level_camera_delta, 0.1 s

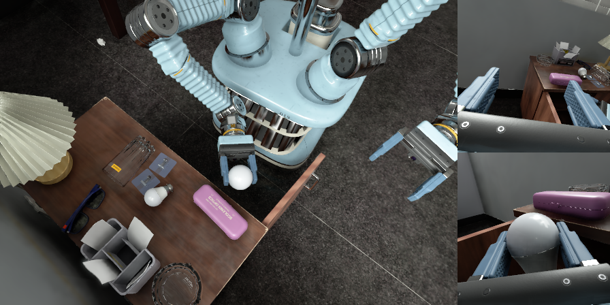R 44 743 287, 11 -5 -99, -99 -10 -11, 64. L 346 555 226, -81 10 -58, -59 -4 81, 94. Camera 1184, 2 90 44, 100 -2 0

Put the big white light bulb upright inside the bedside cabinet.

R494539505492497491496 L500500500500500500500
